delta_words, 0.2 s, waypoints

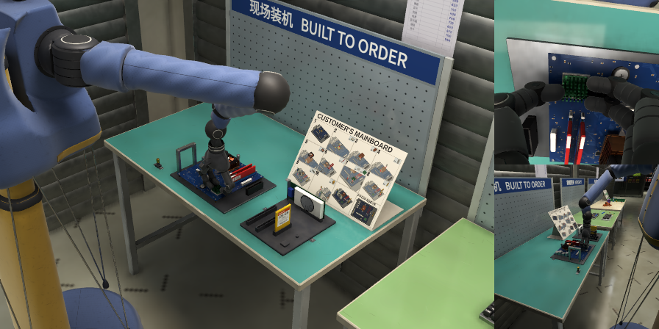R -103 1290 1821, 1 100 1, -70 0 72, 28, tips 0 -28 157, 15 22 158, -15 22 157. Base. Camera 1309, 0 54 84, 100 -1 0

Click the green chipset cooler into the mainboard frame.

R up 1 tipaway 0 close 15t500518493i500485495m500486495 B500500500
